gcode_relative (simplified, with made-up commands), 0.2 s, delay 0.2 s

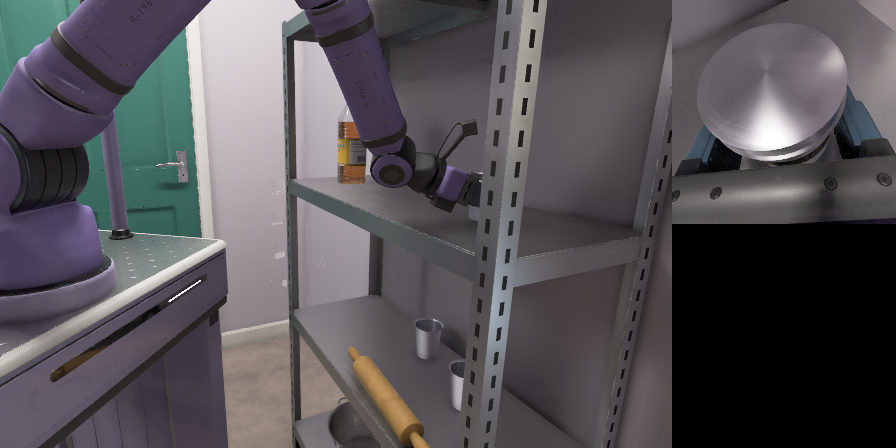R 892 245 1077, 89 27 -36, 29 -96 1, 71. Camera 795 -520 1206, -23 94 -24, 97 24 1

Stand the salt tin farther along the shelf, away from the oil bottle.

G91 G1 X-0.6 Y-0.1 Z-2.2 A0.0 B0.0 C0.0 S65.4
